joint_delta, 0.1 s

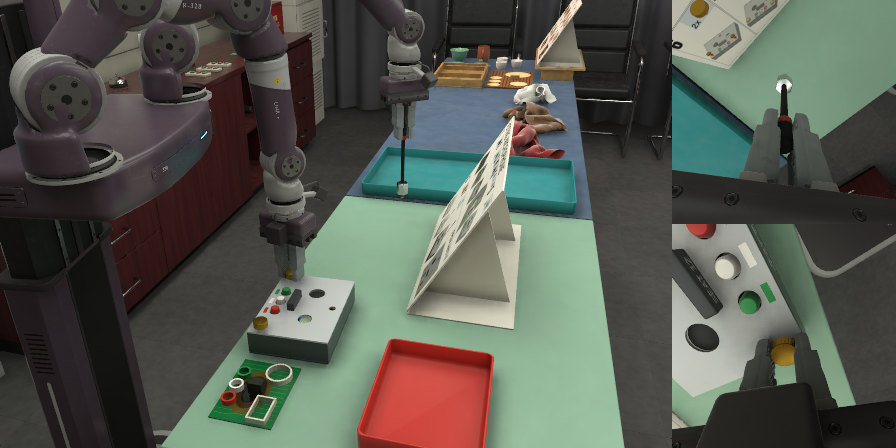R joints -42 43 44 88 3 5 151, 305 35 866, 0 1 -100, -93 37 0, 21. L joints 21 38 23 75 0 43 96, 496 358 1037, 0 0 -100, -89 -45 0, 13. Torso joints 840. Base. Camera 558 -917 1451, -15 88 -45, 99 15 -3

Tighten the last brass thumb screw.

R501500499500498502497479 L500500500500500500500487 B500500500
